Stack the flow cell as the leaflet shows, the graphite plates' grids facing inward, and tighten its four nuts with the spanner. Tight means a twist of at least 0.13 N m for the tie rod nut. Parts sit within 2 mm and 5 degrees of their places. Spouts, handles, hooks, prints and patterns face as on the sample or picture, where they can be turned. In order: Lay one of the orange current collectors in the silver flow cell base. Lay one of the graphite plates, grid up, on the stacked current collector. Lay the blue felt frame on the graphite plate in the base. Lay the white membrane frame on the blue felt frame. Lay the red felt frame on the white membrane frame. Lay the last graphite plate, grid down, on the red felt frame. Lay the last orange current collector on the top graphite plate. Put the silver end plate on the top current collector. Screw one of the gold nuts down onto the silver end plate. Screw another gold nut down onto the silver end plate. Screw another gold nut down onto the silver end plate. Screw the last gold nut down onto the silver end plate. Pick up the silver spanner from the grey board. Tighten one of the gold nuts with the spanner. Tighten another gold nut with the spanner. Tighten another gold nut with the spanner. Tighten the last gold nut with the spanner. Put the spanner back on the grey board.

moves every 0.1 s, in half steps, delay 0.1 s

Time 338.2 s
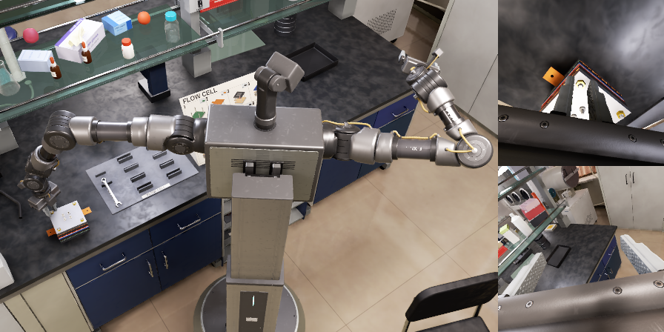C549 R660768609525529592594518469110e675765496 L321910536500600500543500590021e362789531

L500500500500384500500
L500500502500384500500
L502500500500384500500
L500498500500386500500
L500500500500384500500
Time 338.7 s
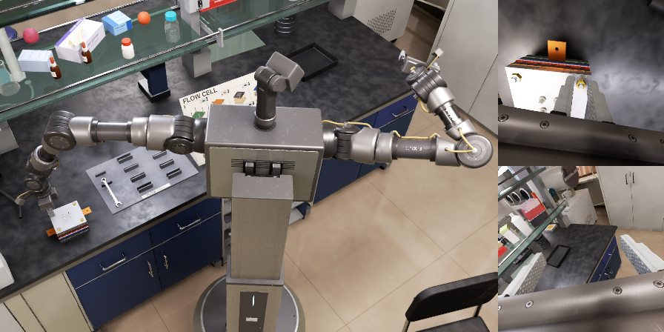C549 R660768609525529592594518469110e675765496 L321910536500600500450500587021e362789531

L500500500500384500500
L500500498500384498500
L500500500500386498500
L500500500500384500500
L500500500500384500500
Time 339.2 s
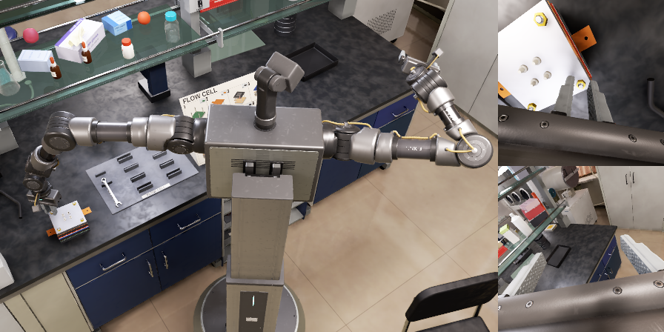C549 R660768609525529592594518469110e675765496 L321910536500600500400500508021e362789531

L500498500500388500497
L500498500500404500496
L500500502500426500500
L500500500500456500497
hold
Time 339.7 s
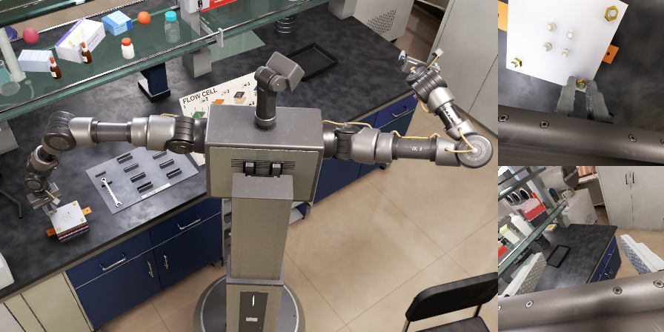C549 R660768609525529592594518469110e675765496 L321910536500600500424500435013e362789530

L500500500500496500497
L500500500500508500500
L500500500500544500500
L500500500500586500500
L500500500500614500500
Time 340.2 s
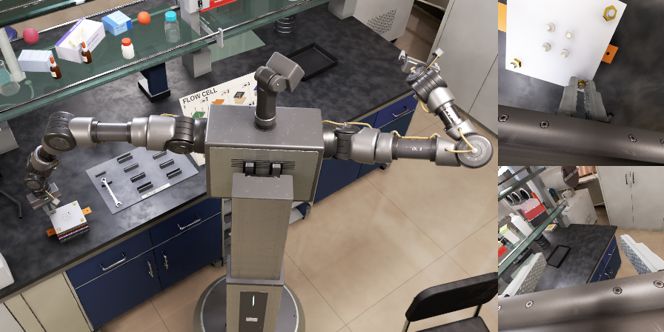C549 R660768609525529592594518469110e675765496 L321910536500600500416500445012e362789530

Re500500500 L500500500500622500500e499502496
L500500500500620500500
L500500500500620500500
L500500500500620500500
L500500500500620500500
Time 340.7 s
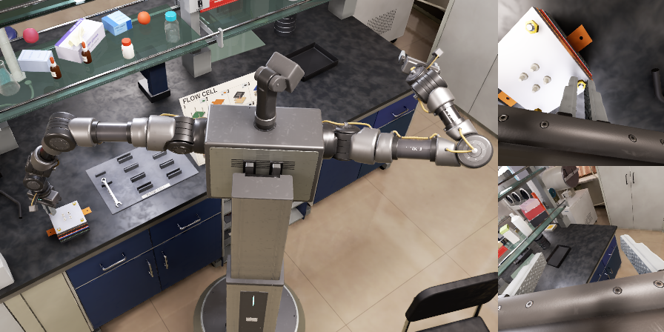C549 R660768609525529593594518469110e675765496 L321910536500600500409500541012e362789530

L500500500500620500500
L500500500500620500500
L500500500500620500500
L500500500500622500500
L500500500500620500500
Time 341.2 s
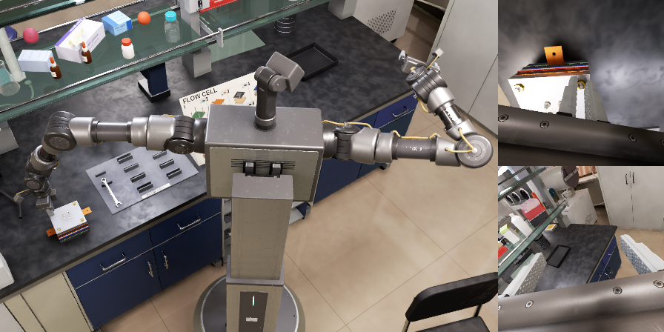C549 R660768609525529592594518469110e675765496 L321910536500600500486500599012e362789531

L500500500500620500500
L500500500500620500500
L500500500502622500500
L500500500502620500500
L500500500500618500500
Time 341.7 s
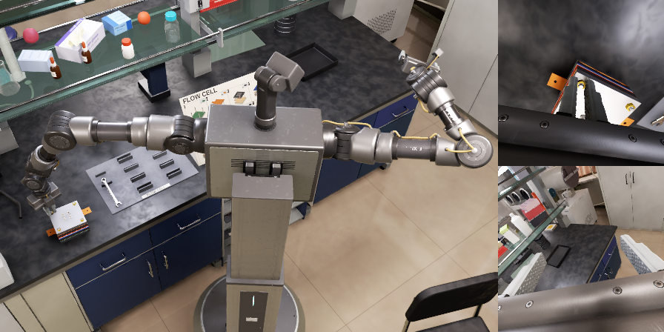C549 R660768609525529592594518469110e675765496 L321910536500600500577500564012e362789531

L500500500500618500500
L500500500500620500500
L500500500500622500500
L500500500500620500500
L500500500500622500496
